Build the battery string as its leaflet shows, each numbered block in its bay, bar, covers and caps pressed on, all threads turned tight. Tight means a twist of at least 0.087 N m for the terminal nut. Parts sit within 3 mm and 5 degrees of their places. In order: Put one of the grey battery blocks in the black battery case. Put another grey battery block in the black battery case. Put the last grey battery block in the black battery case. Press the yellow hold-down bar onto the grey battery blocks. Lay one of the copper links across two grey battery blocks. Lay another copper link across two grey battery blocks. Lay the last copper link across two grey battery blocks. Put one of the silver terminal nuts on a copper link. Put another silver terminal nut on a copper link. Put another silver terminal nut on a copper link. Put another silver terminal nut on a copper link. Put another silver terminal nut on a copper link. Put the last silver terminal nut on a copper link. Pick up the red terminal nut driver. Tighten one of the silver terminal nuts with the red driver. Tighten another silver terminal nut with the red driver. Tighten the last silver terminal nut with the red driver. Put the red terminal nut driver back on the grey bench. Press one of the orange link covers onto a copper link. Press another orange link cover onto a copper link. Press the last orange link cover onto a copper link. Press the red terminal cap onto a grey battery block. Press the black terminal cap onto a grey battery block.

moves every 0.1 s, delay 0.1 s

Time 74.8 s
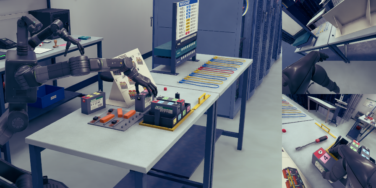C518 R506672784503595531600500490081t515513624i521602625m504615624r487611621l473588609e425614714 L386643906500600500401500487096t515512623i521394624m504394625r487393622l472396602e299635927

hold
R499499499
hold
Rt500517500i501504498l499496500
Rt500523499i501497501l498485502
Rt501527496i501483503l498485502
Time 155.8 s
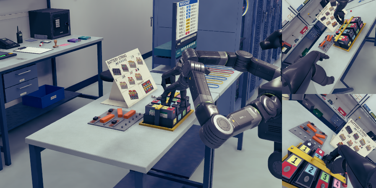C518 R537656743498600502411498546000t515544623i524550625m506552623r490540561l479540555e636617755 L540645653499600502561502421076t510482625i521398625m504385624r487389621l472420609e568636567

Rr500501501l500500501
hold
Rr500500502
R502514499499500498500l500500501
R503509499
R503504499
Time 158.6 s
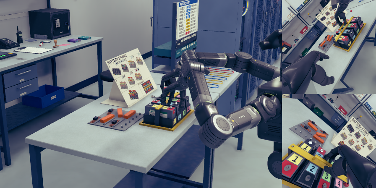C518 R538658743500600501411500546017t515531625i524563626m506563626r490541566l478539559e635619756 L540645653499600502561502421076t510482625i521398625m504385624r487389621l472420609e568636567

Rt500507500i500494500m500494500
hold
Rt500506500i500493500m500494500
Rt500504499i499496499m500497499
Rt501515494i498491496m499492496r500500498l501500498
Rt503525489i497487494m499488493r500500497
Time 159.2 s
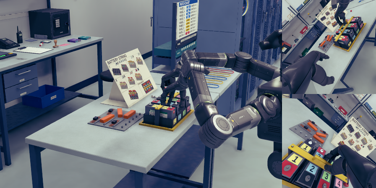C518 R538658743500600501411499546009t515535625i525559627m507559627r490541566l478539559e635619756 L540645653499600502561502421076t510482625i521398625m504385624r487389621l472420609e568636567

Rt504529486i497485493m499486492l501500497
Rt504528487i497485494r500500497
Rr500500497l500500498
Rt503527488l500500498
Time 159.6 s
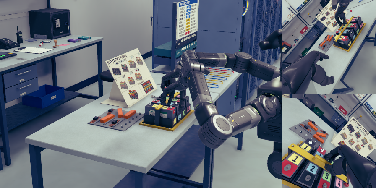C518 R538659743500600501411500546006t515537624i525558625m507558625r491541562l479540557e636619756 L540645653499600502561502421076t510482625i521398625m504385624r487389621l472420609e568636567

Rr499500497l500500498
hold
Rr500501497l500501498
hold
R502497499
Rr500501498l500501498
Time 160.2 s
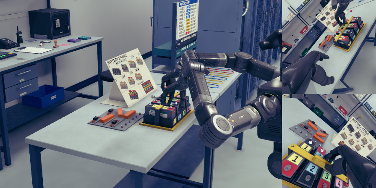C518 R538659743500600501411500546006t515537624i525558626m507558625r490541557l479541553e636619756 L540645653499600502561502421076t510482625i521398625m504385624r487389621l472420609e568636567

hold
hold
R502495499
R502494499
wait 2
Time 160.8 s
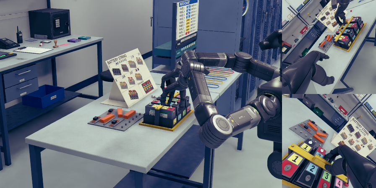C518 R538658743500600501411500546006t515537624i525558626m507559625r490542556l478541551e635619756 L540645653499600502561502421076t510482625i521398625m504385624r487389621l472420609e568636567

hold
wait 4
Rt502515494i498491497m499492496 L502488499
Rt500501500i500499500m500499500 L500480499500501500500
Rt500499500i500501500m500501500 L489490497500506500500
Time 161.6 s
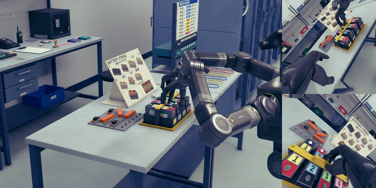C518 R538658743500600501411500546007t515537624i525559626m507559626r490542556l478541551e636619756 L540642653499600502561502421076t510482625i521398625m504385624r487389621l472420609e568636567

R501493500t500499500i500501500m500501500 L477508495500512501500
R501485500t500498499i500501499m500501499 L468527492500517500500
R504476501t500497500i500503500m500503500 L465537492500518500500
R517473507500501500500t500491500i499507499m500507499r500498503l501498502e512484508 L464541492500518501500
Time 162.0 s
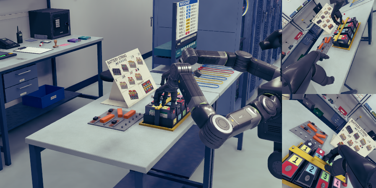C518 R538654742500600501411499546010t515535624i525560626m507561626r490542556l478541551e635617755 L529648651500600502545501411076t510482625i521398625m504385624r487389621l472420609e568636567

R534477514t500489501i499510500m500510500r500498506l501498505e526483524 L465541493500519501500
R549485520m500507500r500499505l501498505e538487536 L468539493499518501500
R558492523499501500500t500495500r500500503 L470536494499517502500
R562497524r500500502l500500502 L476528494500513502500
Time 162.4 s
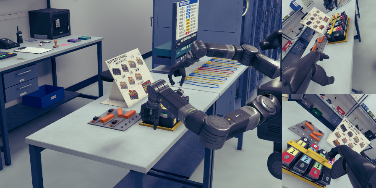C518 R552646748499600501412499547030t515525625i524570626m507570625r491540561l479539556e645611764 L514665648500600501520501402076t510482625i521398625m504385624r487389621l472420609e567637568

R562499523500501499500m499500500r500500502l500500502 L483519496500509501500
R560498522500501499500 L492508498
R560497523r500500502l500500502e553501524
R561497523499501499500e555502520 L502498499
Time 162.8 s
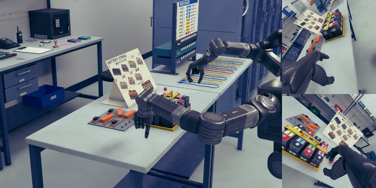C518 R577645758499600501413499549032t515524624i524571626m506570625r491540563l479539558e668612779 L507673646500600501509501400076t510482625i521398625m504385624r487389621l472420609e564635571

R562497524r499500502e558506517
R561498523500501499500l500500501e557510513
R561498524500501499500r500500501e559510508
R560497523500501499500
